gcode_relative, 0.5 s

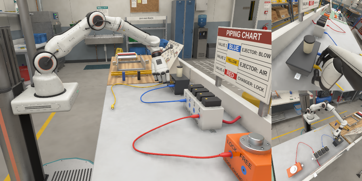R 775 159 41, 28 14 -95, -7 -98 -17, 6, tips 23 47 154, 26 87 156, 10 62 94, -14 59 83, -31 58 75. Base. Camera 456 -1100 460, 8 94 -34, 100 -9 -3

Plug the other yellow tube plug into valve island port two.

G91 G1 X-47.8 Y-25.2 Z36.3 A-0.7 B1.2 C-10.9 S7.7
M100 (thumb) 1.1 -0.4 0.1
M100 (index) -1.0 0.3 1.2
M100 (middle) -0.7 -0.1 7.5
M100 (ring) 0.2 -0.9 8.0
M100 (little) 0.2 -1.0 6.4
